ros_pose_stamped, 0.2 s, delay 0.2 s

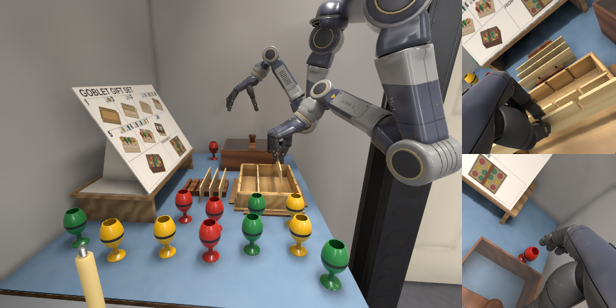R 383 -277 253, 0 0 -100, 100 0 0, 96, tips 15 -12 123, 21 106 124, 4 106 125, -13 107 122, -28 104 102. L 258 4 126, 7 0 -100, -100 -7 -7, 0, tips 15 -37 124, 17 -51 125, 6 -44 68, -9 -40 61, -21 -39 55. Base. Camera 340 719 364, 9 -95 -30, -100 -9 -1
right_pose: {position: {x: 0.3834, y: -0.2768, z: 0.2532}, orientation: {x: 0.707, y: 0.707, z: -0.002, w: 0.000}}
right_gripper: {position: 0.0960}
right_thumb: {thumb_x: 0.0149, thumb_y: -0.0120, thumb_z: 0.1231}
right_index: {index_x: 0.0211, index_y: 0.1056, index_z: 0.1242}
right_middle: {middle_x: 0.0039, middle_y: 0.1063, middle_z: 0.1253}
right_ring: {ring_x: -0.0125, ring_y: 0.1067, ring_z: 0.1216}
right_little: {little_x: -0.0282, little_y: 0.1044, little_z: 0.1022}
left_pose: {position: {x: 0.2583, y: 0.0036, z: 0.1255}, orientation: {x: -0.729, y: 0.683, z: -0.026, w: 0.023}}
left_gripper: {position: 0.0000}
left_thumb: {thumb_x: 0.0149, thumb_y: -0.0365, thumb_z: 0.1244}
left_index: {index_x: 0.0167, index_y: -0.0506, index_z: 0.1254}
left_middle: {middle_x: 0.0064, middle_y: -0.0438, middle_z: 0.0683}
left_ring: {ring_x: -0.0094, ring_y: -0.0402, ring_z: 0.0614}
left_little: {little_x: -0.0206, little_y: -0.0392, little_z: 0.0552}
base: {forward: 0.0000, left: 0.0000, turn_left: 0.000}

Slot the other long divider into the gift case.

right_pose: {position: {x: 0.3835, y: -0.2769, z: 0.2530}, orientation: {x: 0.707, y: 0.707, z: -0.002, w: 0.000}}
left_pose: {position: {x: 0.2604, y: 0.0038, z: 0.1198}, orientation: {x: -0.731, y: 0.680, z: -0.027, w: 0.049}}
left_thumb: {thumb_x: 0.0159, thumb_y: -0.0455, thumb_z: 0.1217}
left_index: {index_x: 0.0185, index_y: -0.0428, index_z: 0.1218}
left_middle: {middle_x: 0.0064, middle_y: -0.0438, middle_z: 0.0687}
left_ring: {ring_x: -0.0096, ring_y: -0.0402, ring_z: 0.0622}
left_little: {little_x: -0.0201, little_y: -0.0392, little_z: 0.0550}
base: {forward: -0.0001, left: 0.0000, turn_left: 0.000}
